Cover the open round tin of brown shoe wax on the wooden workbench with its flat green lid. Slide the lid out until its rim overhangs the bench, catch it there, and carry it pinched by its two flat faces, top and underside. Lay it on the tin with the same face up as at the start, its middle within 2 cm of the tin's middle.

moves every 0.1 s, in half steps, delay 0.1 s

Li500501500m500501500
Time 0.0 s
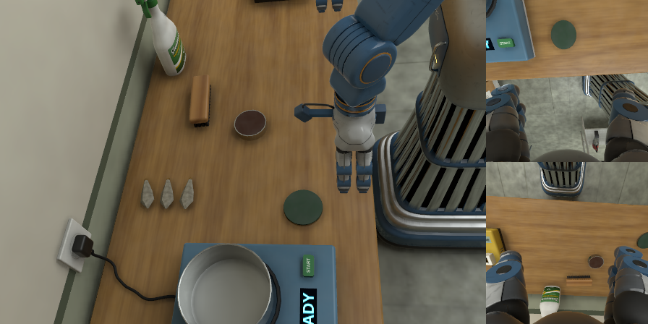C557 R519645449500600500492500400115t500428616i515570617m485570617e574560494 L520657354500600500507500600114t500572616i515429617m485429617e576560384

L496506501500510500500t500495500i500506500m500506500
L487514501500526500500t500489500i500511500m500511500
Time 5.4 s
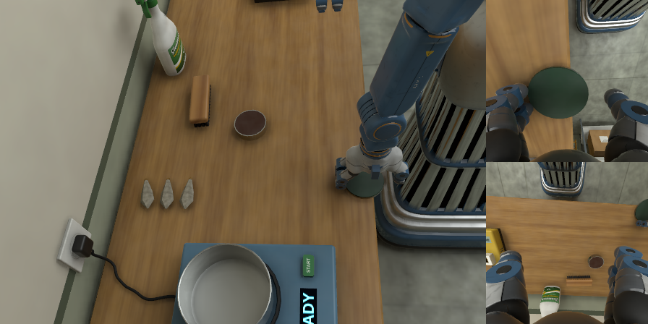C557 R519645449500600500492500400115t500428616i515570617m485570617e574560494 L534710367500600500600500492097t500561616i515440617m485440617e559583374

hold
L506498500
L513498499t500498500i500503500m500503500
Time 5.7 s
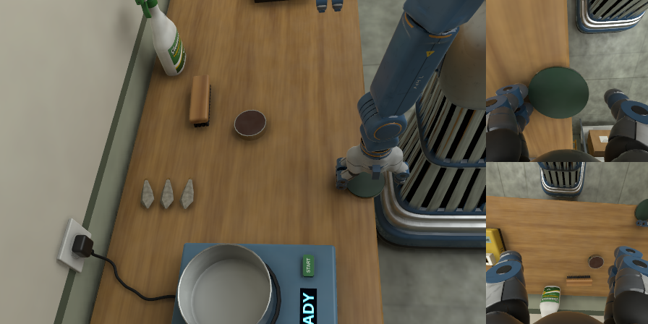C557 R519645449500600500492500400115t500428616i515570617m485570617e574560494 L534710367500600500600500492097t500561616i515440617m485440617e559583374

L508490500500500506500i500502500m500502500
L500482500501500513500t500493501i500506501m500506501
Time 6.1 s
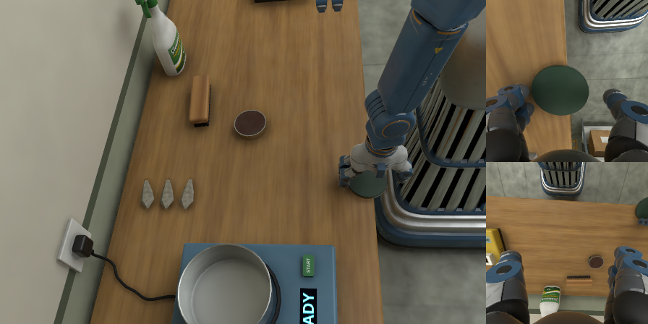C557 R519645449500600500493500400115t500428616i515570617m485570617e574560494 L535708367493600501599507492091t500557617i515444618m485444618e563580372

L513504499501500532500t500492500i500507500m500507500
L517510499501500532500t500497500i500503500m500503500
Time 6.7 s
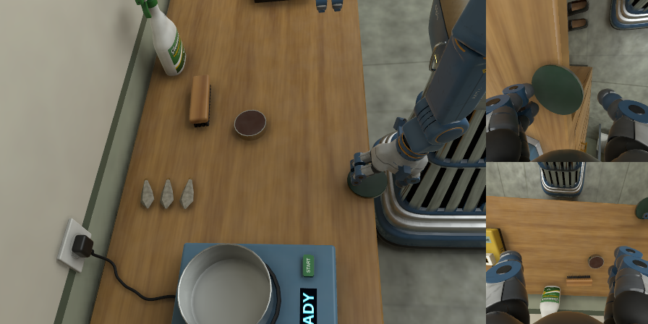C557 R519645449500600500492500400115t500428616i515570617m485570617e574560494 L539710367461592503592539493079t500552617i515449618m485449618e569584362

L519508499501500532500t500497500i500504500m500504500
L515508500503500532500t500494500i500504500m500504500
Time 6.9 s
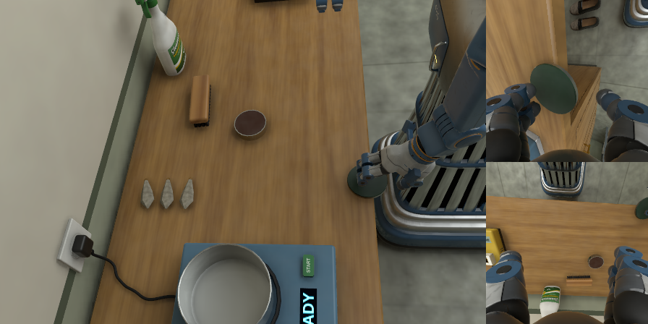C557 R519645448500600500493500400115t500428616i515570617m485570617e574560494 L542711366450587504586550493075t500550617i515452618m485452618e571587357

L513506499503500532500t500491500i500505500m500505500
L513506498501500532500t500495500i500507500m500507500
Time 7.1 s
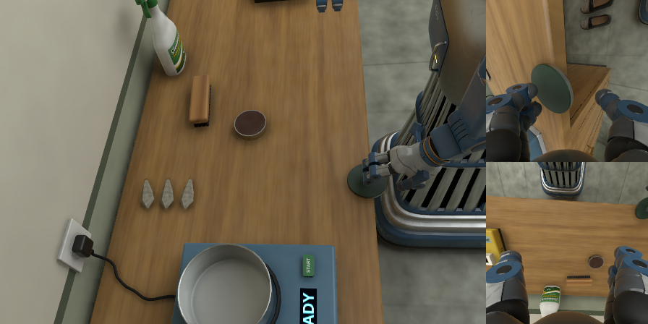C557 R519645449500600500492500400115t500428616i515570617m485570617e574560494 L544713366438578505578562494070t500547617i515454618m485454618e575595350

L509504498501500532500t500496500i500505500m500505500
L504504499503500532500t500495500i500507500m500507500
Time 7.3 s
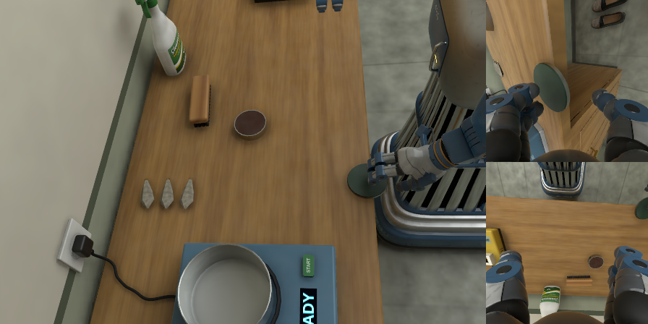C557 R519645448500600500493500400115t500428616i515570617m485570617e574560494 L545713366431572505572569494064t500543617i515456618m485456618e576598348

L500502500503500532500t500495500
L498502501501500532500t500494499i500506499m500506499
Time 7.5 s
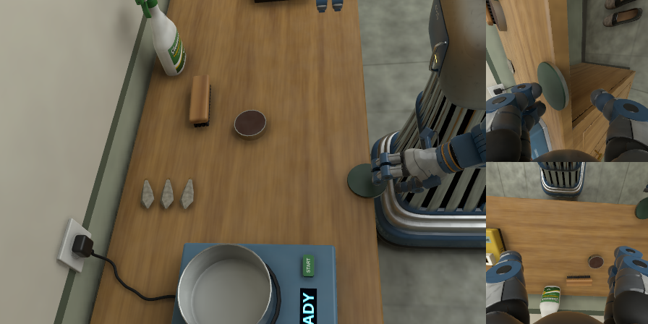C557 R519645449500600500493500400115t500428616i515570617m485570617e574560494 L545713366423563506563577495059t500542617i515459618m485459618e578604344

L494502500501500534500t500494499i500506499m500506499
L492500500503500534500t500494500i500505500m500505500
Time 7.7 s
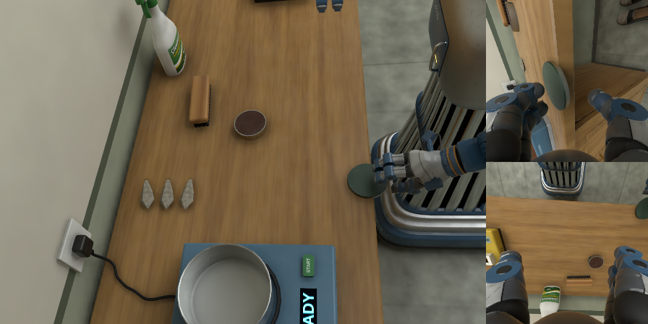C557 R519645449500600500493500400115t500428616i515570617m485570617e574560494 L545714366414551507551586496051t500538616i515463617m485463617e582614340

L490500499503500532500t500495500i500505500m500505500
L489500501502500530500t500495500i500507500m500507500
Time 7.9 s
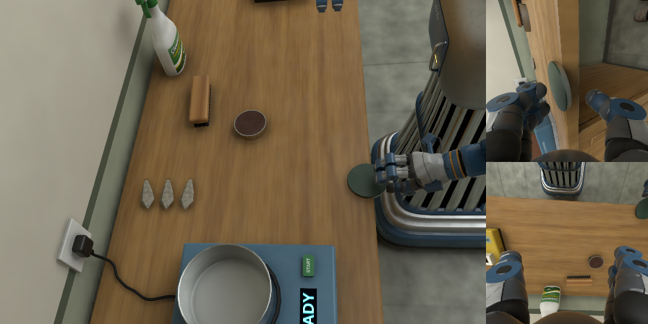C557 R519645449500600500492500400115t500428616i515570617m485570617e574560494 L543714366408539507539592497045t500534616i515466617m485466617e584621339

L489498501501500527500t500494500i500505500m500505500
L489496501502500523500t500494500i500505500m500505500
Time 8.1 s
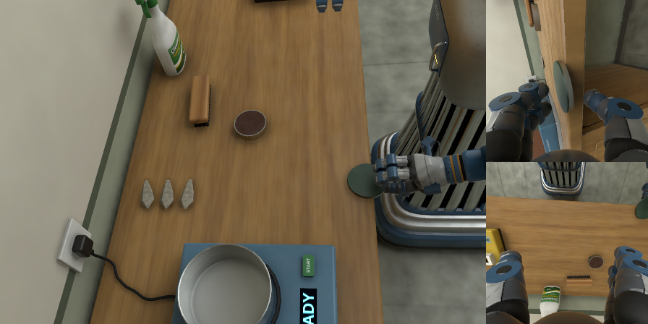C557 R519645448500600500493500400115t500428616i515570617m485570617e574560494 L542714366405529507529596498039t500532616i515469617m485469617e585626338

L496498501501500513500i500505500m500505500
L499498502501500504500t500497499i500502500m500502500
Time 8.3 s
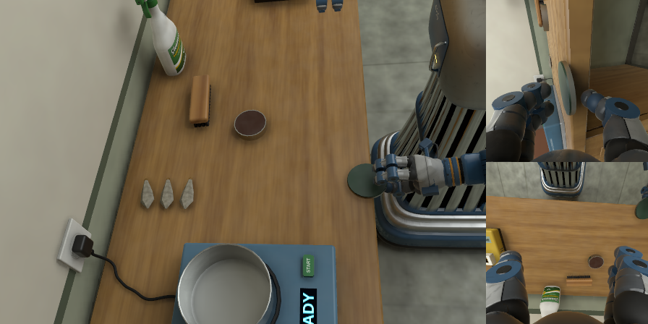C557 R519645449500600500492500400115t500428616i515570617m485570617e574560494 L541714366403521508521598498033t500528616i515472617m485472617e586629338

L500498500t500493497i500506498m500506498
Lt500498500i500501500m500501500
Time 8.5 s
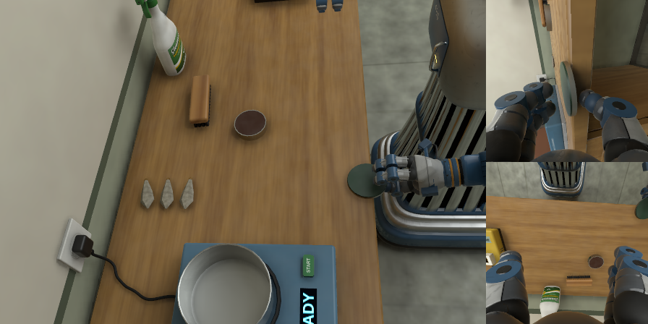C557 R519645448500600500493500400115t500428616i515570617m485570617e574560494 L541713366402521508521598498031t500527616i515473617m485473617e586629338

Lt500496499i500503499m500503499
Lt500498501i500503501m500503501
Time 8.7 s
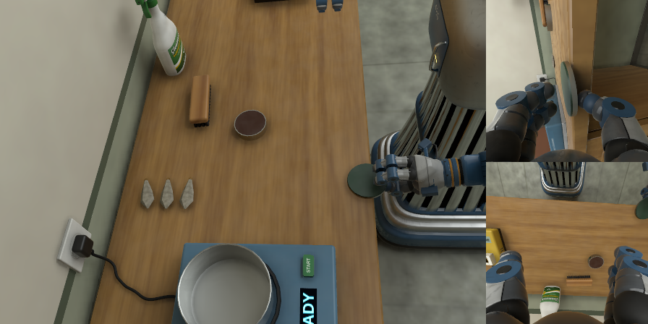C557 R519645449500600500492500400115t500428616i515570617m485570617e574560494 L541713366402521508521598499025t500524615i515475617m485475617e586629338

Lt500497501
Lt500497501i500504501m500504501
Lt500496500i500505500m500505500
